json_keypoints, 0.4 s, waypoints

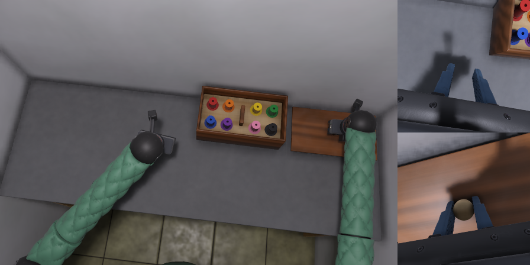R 749 -623 59, 20 -2 -98, -13 -99 0, 31. L 697 8 178, 41 -11 -91, -26 -97 0, 34. Camera 363 -103 1288, 30 -1 -95, -2 -100 1
{"right": {"points": [724.7, -620.5, 176.9, 752.4, -597.9, 59.6, 745.9, -648.4, 59.3]}, "left": {"points": [648.1, 20.5, 287.4, 689.8, -18.2, 178.4, 703.6, 33.6, 178.5]}}

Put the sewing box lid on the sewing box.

{"right": {"points": [727.1, -605.6, 287.3, 752.9, -598.2, 169.9, 750.4, -618.0, 169.8]}, "left": {"points": [648.1, 20.5, 287.3, 689.8, -18.2, 178.3, 703.6, 33.6, 178.4]}}
